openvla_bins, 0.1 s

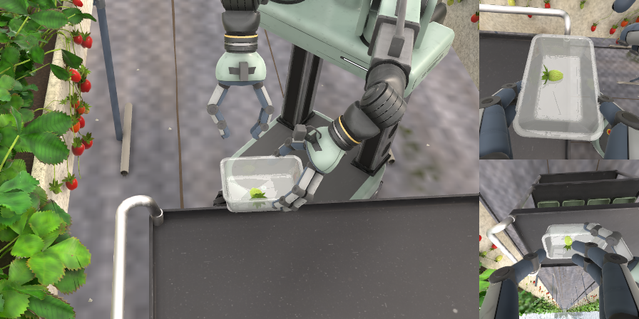R 2 -56 1030, 0 94 34, 99 -4 12, 39, tips 0 -29 146, 12 27 147, -12 27 147. L 74 42 1045, -68 54 49, -11 -74 66, 94, tips 0 57 146, 12 -55 147, -12 -53 147. Camera 1786, 6 -67 -74

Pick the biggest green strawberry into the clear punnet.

125 120 132 128 128 128 102 128 128 128 128 128 128 128 128 128 129 144 127 128 128 128 160 128 128 128 128 128 128 128 128 128
